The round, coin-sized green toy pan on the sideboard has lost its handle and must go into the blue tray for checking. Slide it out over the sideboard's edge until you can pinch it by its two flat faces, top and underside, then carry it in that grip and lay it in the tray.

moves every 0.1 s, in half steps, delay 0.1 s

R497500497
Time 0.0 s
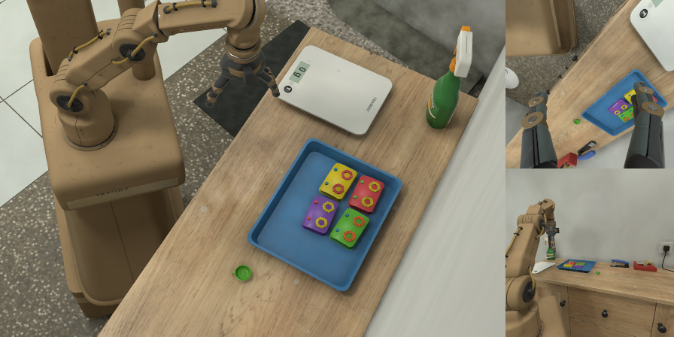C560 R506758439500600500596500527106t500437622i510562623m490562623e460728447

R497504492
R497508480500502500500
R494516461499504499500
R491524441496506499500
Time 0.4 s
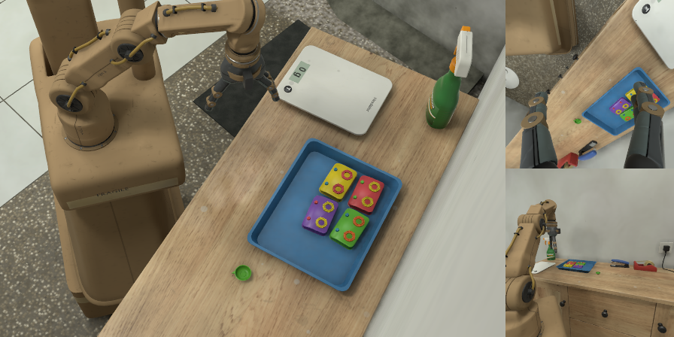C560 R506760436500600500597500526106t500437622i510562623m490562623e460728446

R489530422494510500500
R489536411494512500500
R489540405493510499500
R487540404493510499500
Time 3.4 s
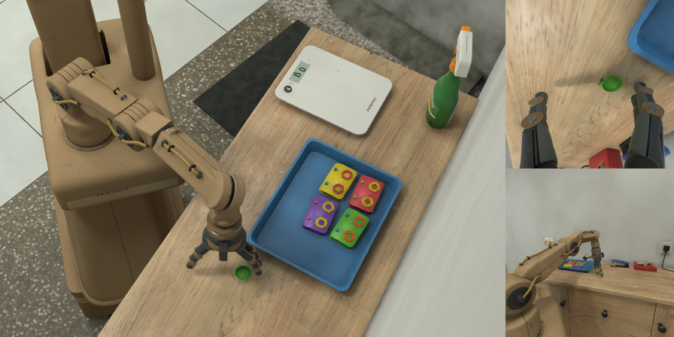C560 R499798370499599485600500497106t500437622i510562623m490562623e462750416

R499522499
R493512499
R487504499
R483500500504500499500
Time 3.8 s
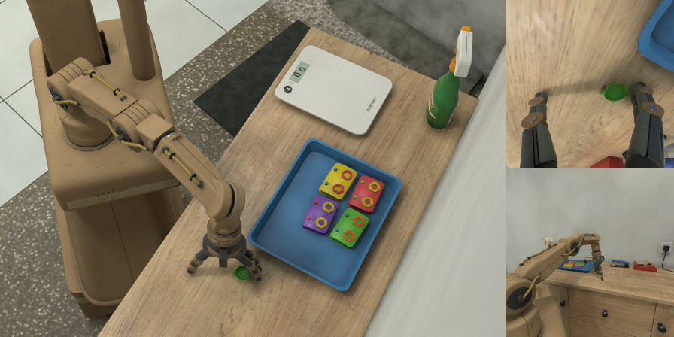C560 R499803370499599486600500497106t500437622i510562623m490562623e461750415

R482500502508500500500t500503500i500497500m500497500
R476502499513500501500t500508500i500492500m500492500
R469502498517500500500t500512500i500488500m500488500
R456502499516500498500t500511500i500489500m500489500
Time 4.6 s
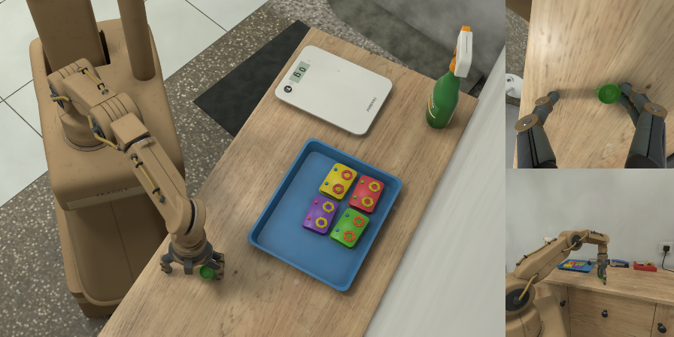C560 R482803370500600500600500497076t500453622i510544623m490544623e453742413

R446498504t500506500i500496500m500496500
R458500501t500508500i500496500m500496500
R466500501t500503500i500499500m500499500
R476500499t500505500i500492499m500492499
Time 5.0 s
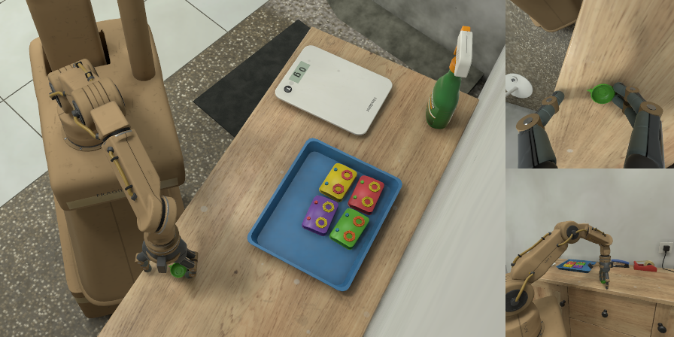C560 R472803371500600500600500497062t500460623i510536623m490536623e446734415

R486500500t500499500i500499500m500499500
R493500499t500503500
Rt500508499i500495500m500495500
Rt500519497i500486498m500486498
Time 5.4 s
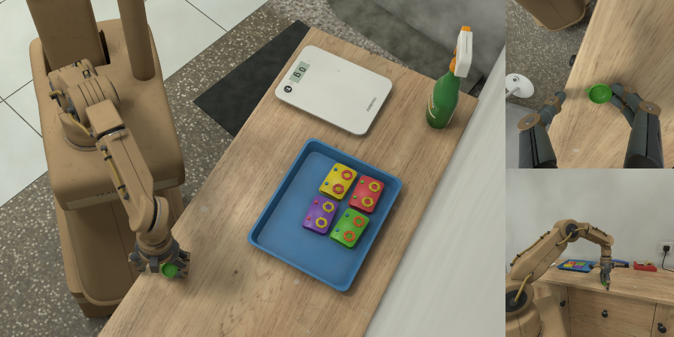C560 R469803371500600500600500496058t500462623i510534623m490534623e444733416

Rt500501500i500501500m500501500
hold
hold
hold
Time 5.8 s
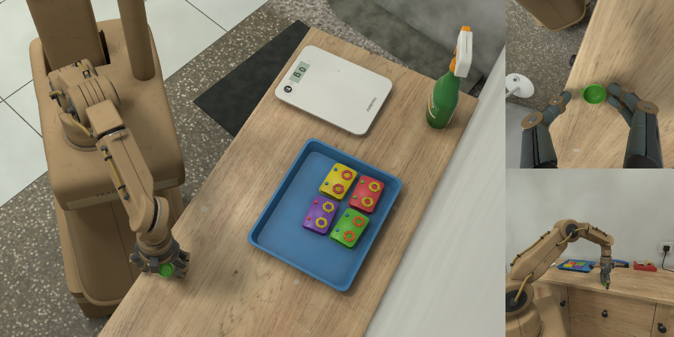C560 R469803371500600500600500496050t500467622i510532623m490532623e444733416

R497500500
R494500500
R487500499
R477500500
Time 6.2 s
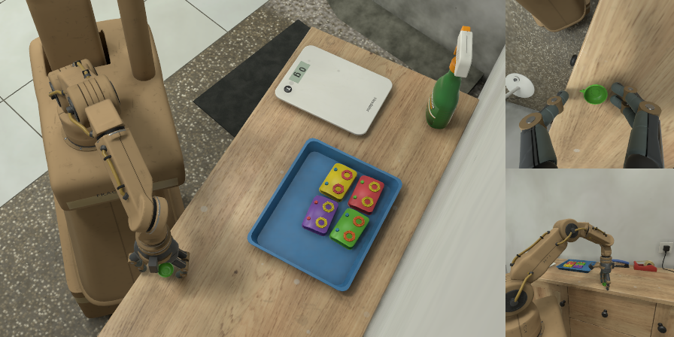C560 R469803371500600500600500496055t500465622i510534623m490534623e444733416

R468500502
R463500501
R466500501
R472500500
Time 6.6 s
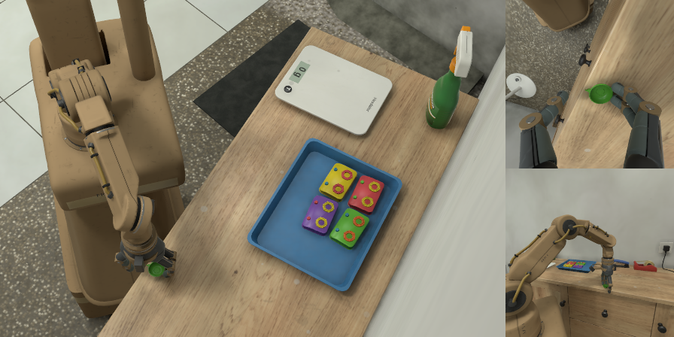C560 R462803371500600500600500496055t500465622i510534623m490534623e441731417

R477500500
R482500499
R487498499
R492500500
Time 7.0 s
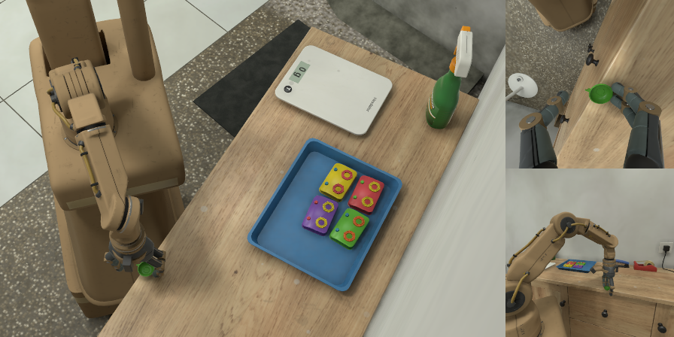C560 R458803371500600500600500497055t500465622i510534623m490534623e438729418

hold
hold
hold
R501494499496498501500
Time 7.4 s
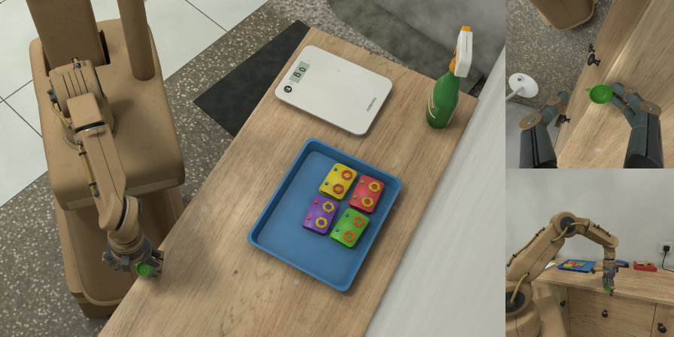C560 R457803371500600500600500497055t500465622i510534623m490534623e438729418

R503486500487496502500t500503500i500497500m500497500
R503486503475492503500t500508500i500492500m500492500
R501488504465490505500t500512500i500488500m500488500
R497490506459490502500t500512500i500488500m500488500
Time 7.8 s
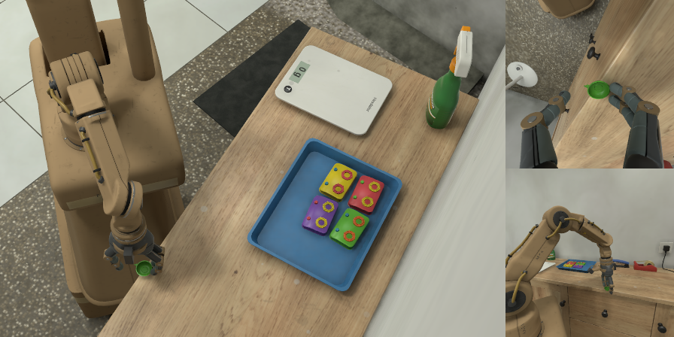C560 R458801371498599486600502501047t500469623i510530623m490530623e438726422

R492492509456490496500t500512500i500488500m500488500
R489498512457492487500t500505499i500497499m500497499
R487504510463496475500t500515495i500489497m500489497
R487508510471500467500t500504500i500496500m500496500
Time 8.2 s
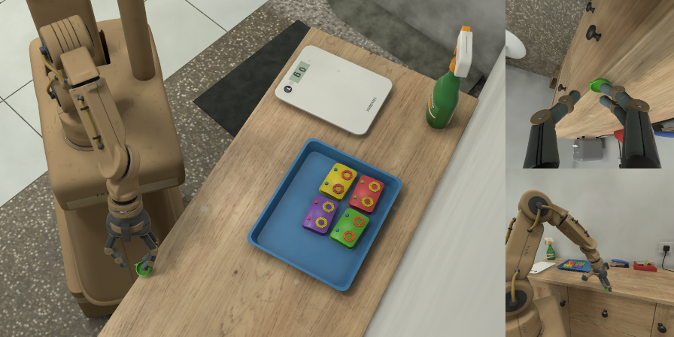C560 R456800373506589455600497507024t500481622i510520623m490519623e434719435

R487508510480502461500t500508498i500493499m500493499
R489508506487504456500t500516492i500486495m500486495
R492510503494508455500t500501500i500499500m500499500
R494510503501508453500t500493503i500504502m500504502
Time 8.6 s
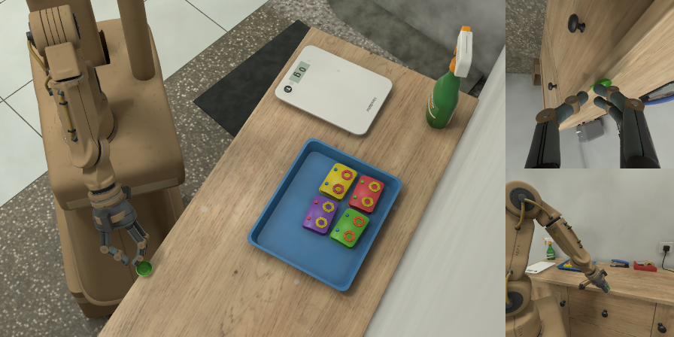C560 R454801374529577443595468506000t500495617i510509620m490508620e428717439

R494510500506508453500
R497510500509506453500
R499508499511506455500
R499506499511506455500
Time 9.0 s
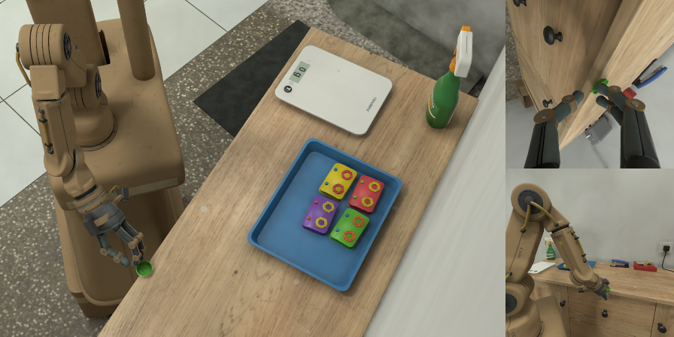C560 R454803375551565444578438499016t500485622i510515623m490515623e425719432

R499508496513504455500
R499508496513502455500
R499508496512500456500
R499506496511498457500
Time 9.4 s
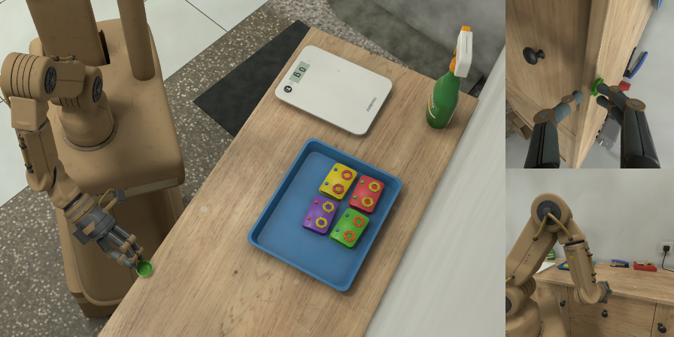C560 R454804375569550448552416489017t500484622i510515623m490515623e419724421

R500506497511496460500
R500506497507496470500
R500504497502496480500
R499502499501498490500
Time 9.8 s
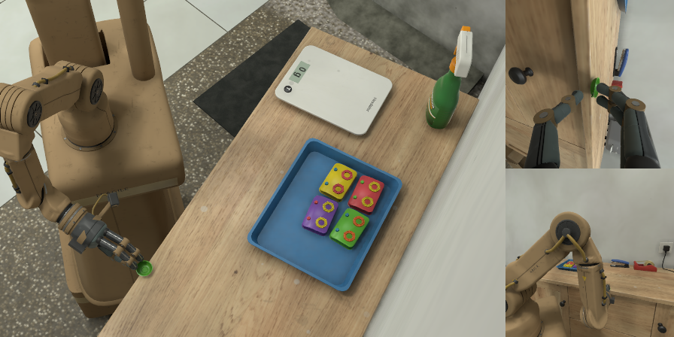C560 R455805374582533453529406485017t500484622i510515623m490515623e412734412

hold
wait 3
R500500497
hold
hold
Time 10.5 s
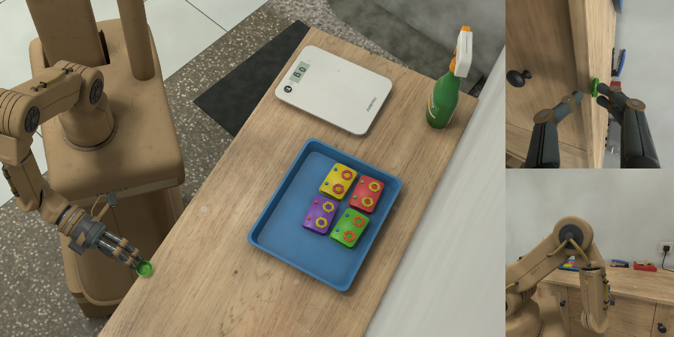C560 R455805374583531453527405484017t500484622i510515623m490515623e411735411

hold
R507500496
R514502491
R514502491
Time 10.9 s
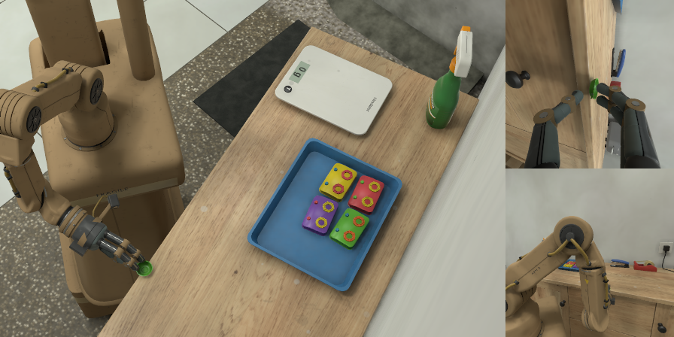C560 R456805374583531453527405484017t500484622i510515623m490515623e412735410

R508500494
R504500496
hold
hold
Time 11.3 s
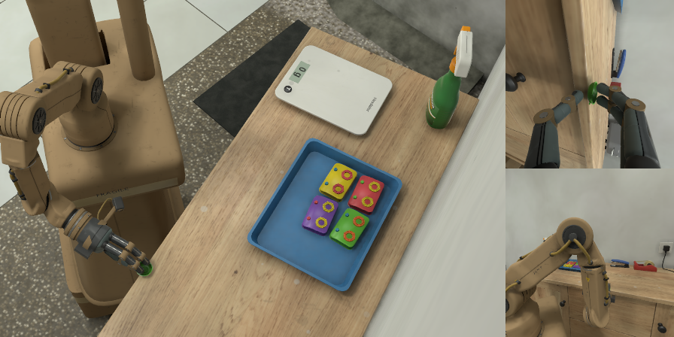C560 R458806373583531453527405484017t500484622i510515623m490515623e413736410

Rt500503500i500497500m500497500
Rt500505500i500495500m500495500
Ri500495500m500495500
Rt500505500i500495500m500495500
Rt500505500i500494500m500495500
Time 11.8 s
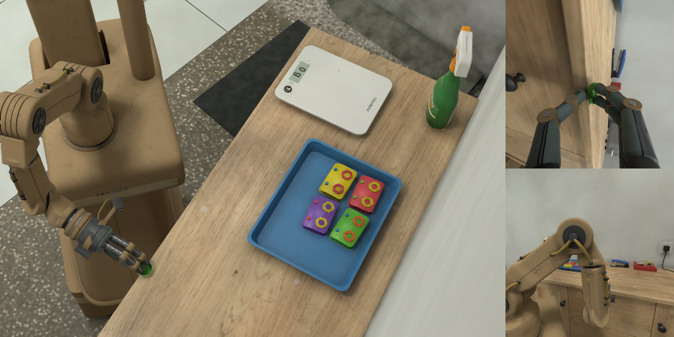C560 R458806373583531453527405484008t500489622i510512623m490511623e414736410

Rt500505500i500499500m500499500
Rt500501499i500498499m500498499
Rt500504498i500495498m500495498
Rt500505497
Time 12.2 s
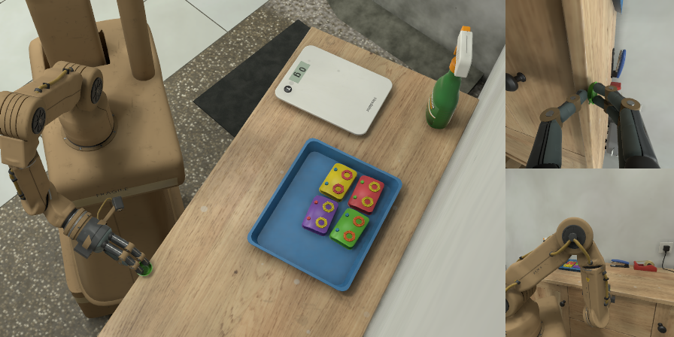C560 R458806373583531453527405484006t500490623i510511624m490510624e413736410

Ri500494498
hold
R499500499
hold
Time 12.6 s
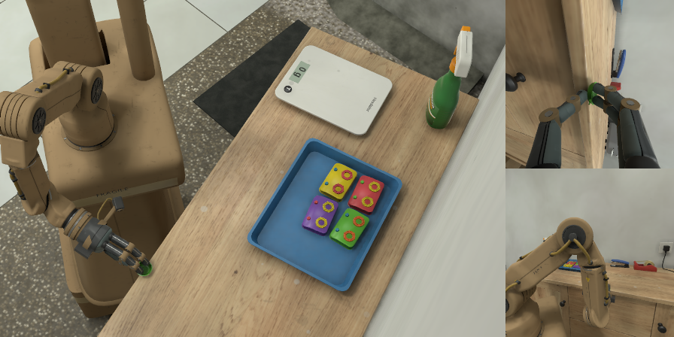C560 R458806373583531453527405484005t500490622i510510624m490509624e413736410

R499498499
R500486500501498499500
R501470501504494501500
R506446503506490506500
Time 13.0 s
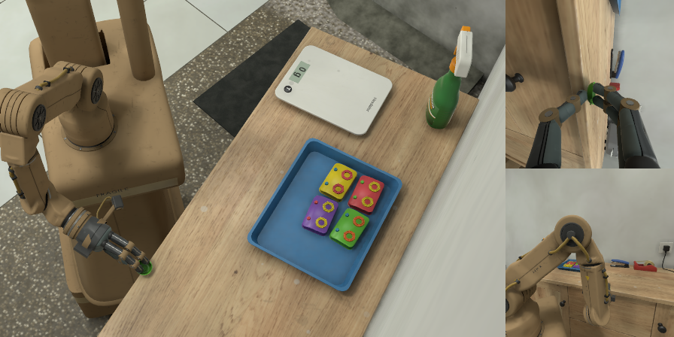C560 R458803373583531455527405484004t500491622i510510624m490509623e414735411

R517426503507484510500
R544436506510476515500
R571456510513468518500
R586476511513466521500
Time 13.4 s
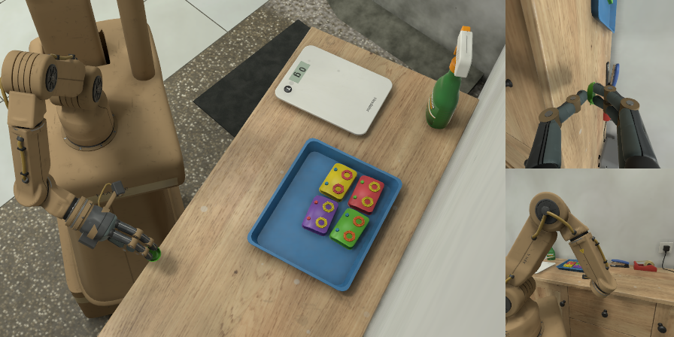C560 R465790375585543469539410482004t500491622i510510624m490509623e419724422

R594490510515468525500
R605498512513472529500
R616500515509478531500
R623498516503488531500
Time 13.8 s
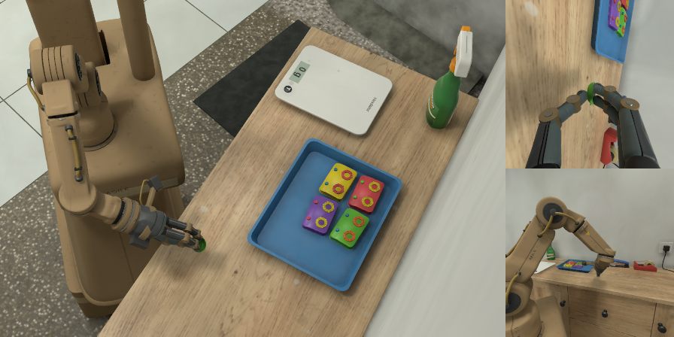C560 R487789378578562493561422485004t500491622i510510624m490509623e430723424

R625498518499496527500
R626498519495504520500
R623502519492510514500
R606514517494514509500
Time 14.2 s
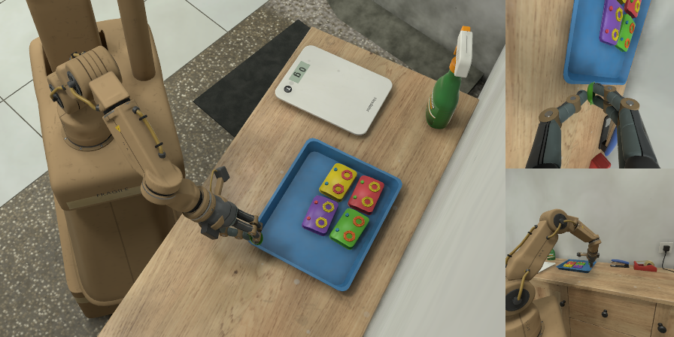C560 R514788382564576493575435487004t500491622i510510624m490509624e444726425

R585528516496516504500
R557532510499512501500
R530528507500508500500
R511518503
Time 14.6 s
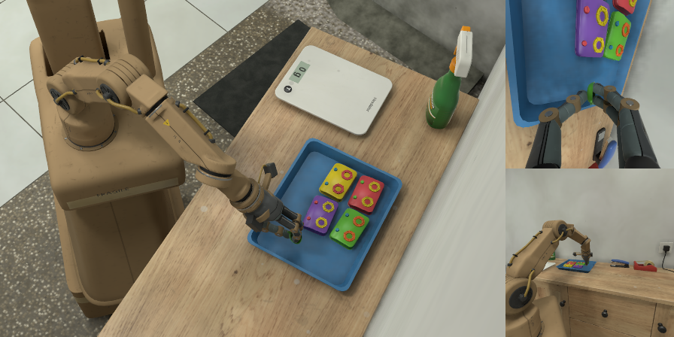C560 R530794385560579485576438481004t500491622i510510624m490509624e456733426

R503506500500502500500
R499502499
hold
hold
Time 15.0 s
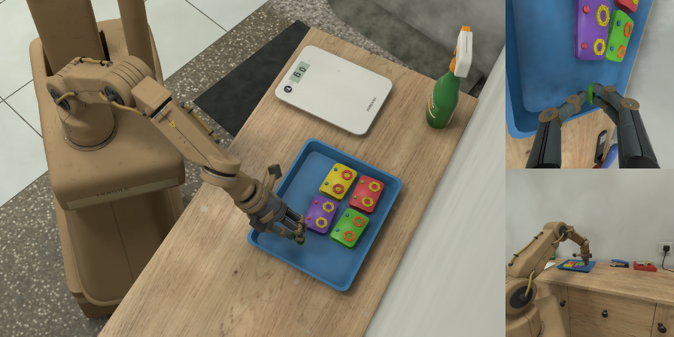C560 R531795385560579483576438480004t500491622i510510624m490509624e457734426

R499508499
R499516499
R499522499
R500522497501500501500
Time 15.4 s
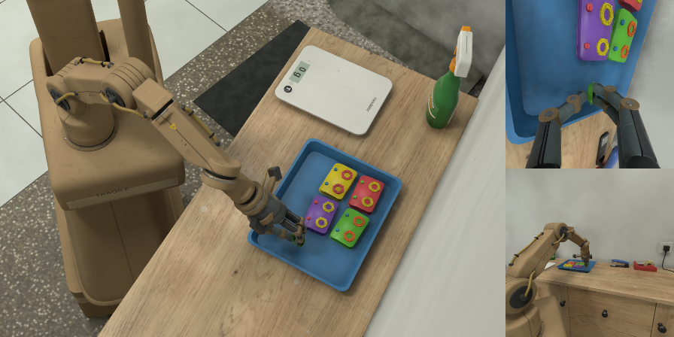C560 R531797385560579484576438480004t500491622i510510624m490509624e458735426

R501520499
R500516500
R497510500
R499506499
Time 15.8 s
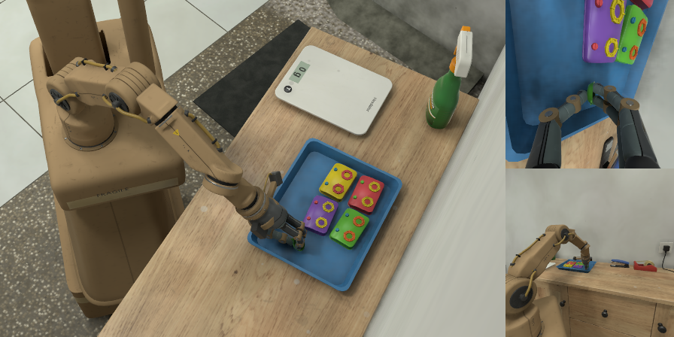C560 R532802385559579484576439479004t500491622i510510624m490509624e459737425

hold
Rt500503499m500495498
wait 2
Rt500502500i500497499m500498499
R499498499t500501500i500499500m500501500
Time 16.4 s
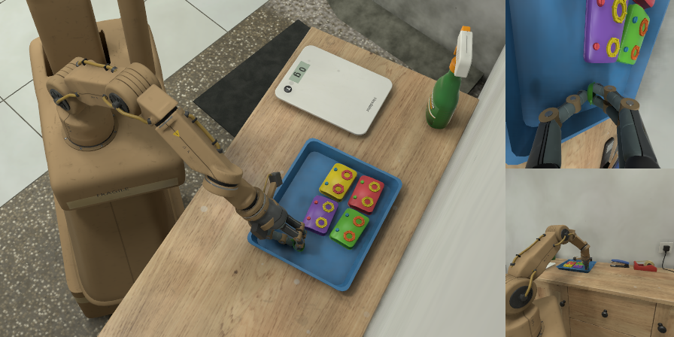C560 R532802385559579484576439480004t500491622i510510624m490509623e459737424

R497498500t500499500i500501500
R497496500t500498500i500502500m500502500
R496494499t500497500i500503500m500502500
R496494499t500497500i500503500m500503500
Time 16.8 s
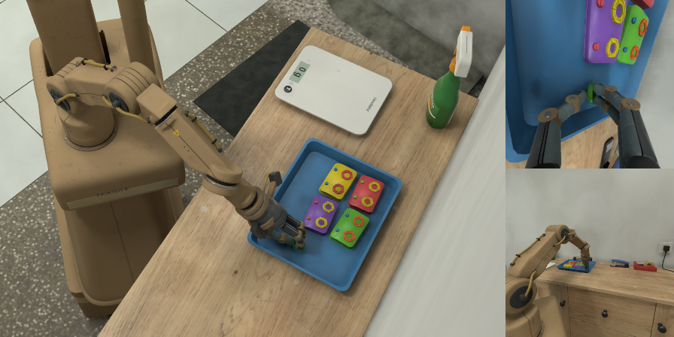C560 R532801385559579484576439479008t500489622i510511624m490511624e459736425

R494486500t500491500i500508500m500508500
R493472502t500486500i500513499m500513499
R487454502i500512499
R480440503t500492500m500508500
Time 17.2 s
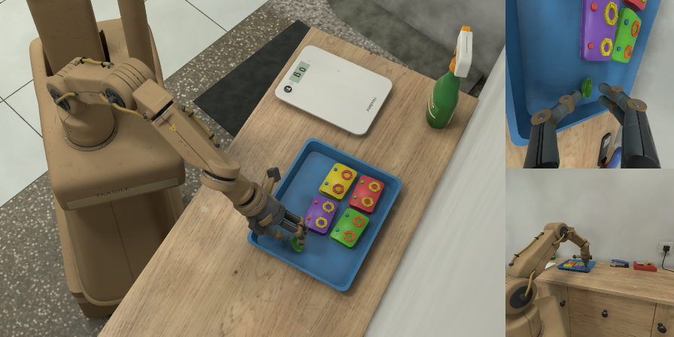C560 R530797385559579484576439479027t500479622i510520624m490520623e458735425

R476434505
R475438506
R479454505m500501500
R484472502
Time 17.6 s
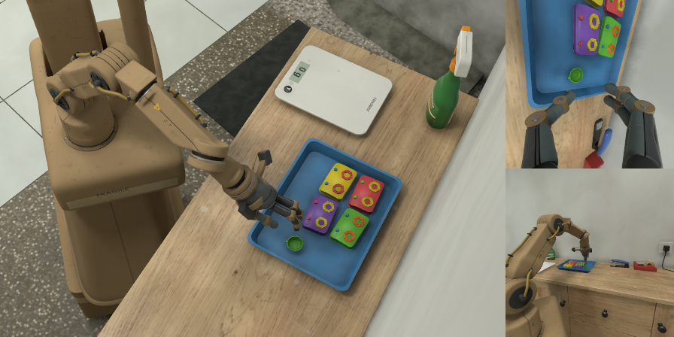C560 R526783386559579484576439479037t500474622i510526623m490525623e452728429

R492488500
hold
hold
hold
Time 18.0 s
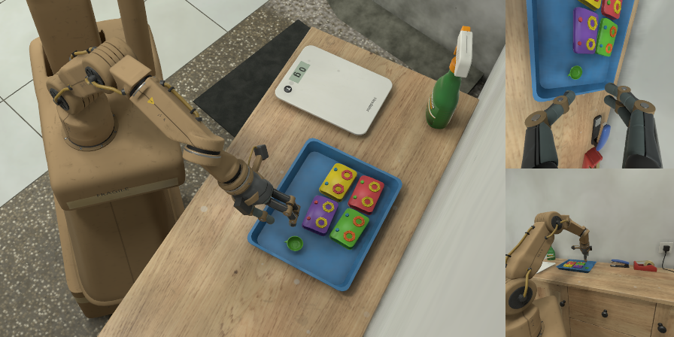C560 R524781387559579484576439479038t500474622i510526623m490526623e451727430

hold
hold
hold
hold
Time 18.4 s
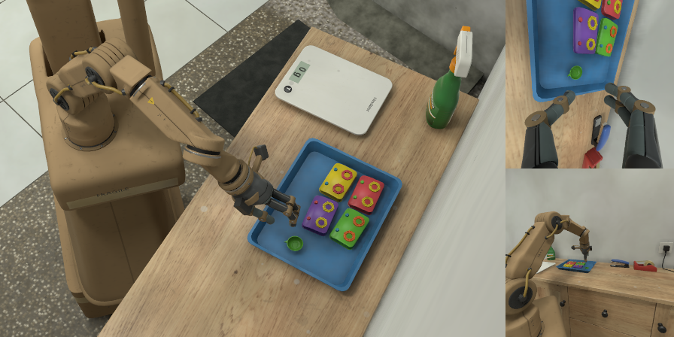C560 R524781387559579484576439479038t500474622i510526623m490526623e451727430

hold
hold
hold
hold
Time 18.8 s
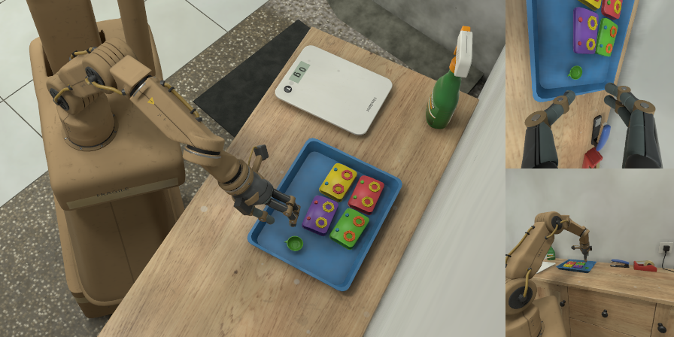C560 R524781387559579484576439479038t500474622i510526623m490526623e451727430

done
